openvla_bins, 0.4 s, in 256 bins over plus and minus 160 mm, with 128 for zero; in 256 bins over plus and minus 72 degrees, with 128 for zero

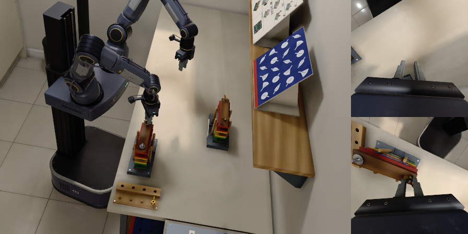R -127 12 1815, -13 68 73, -35 -71 60, 18. L 37 -263 2043, -13 68 72, 59 -53 60, 24. Base. Camera 1535, 13 -68 -72

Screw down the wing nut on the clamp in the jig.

128 128 128 117 185 189 41 128 128 128 128 128 128 55 128 128 128
